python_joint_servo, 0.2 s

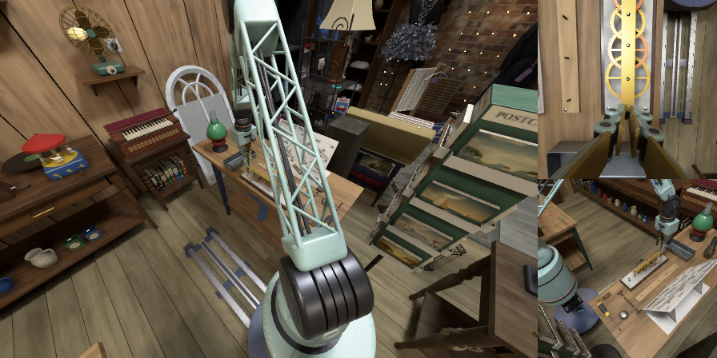R joints 30 47 101 0 32 157, 717 -402 886, 0 0 -100, 13 99 0, 7. Torso joints 165. Base. Camera 35 150 1598, 48 -53 -70, -74 -67 0
arm.servo_j([0.530, 0.829, 1.755, 0.001, 0.560, 2.746])
arm.gripper.move(0.007)
torso.move(0.165)
base.move(0.000, 0.000, 0.000)

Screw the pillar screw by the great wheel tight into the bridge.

arm.servo_j([0.530, 0.830, 1.755, 0.001, 0.558, 2.745])
arm.gripper.move(0.023)
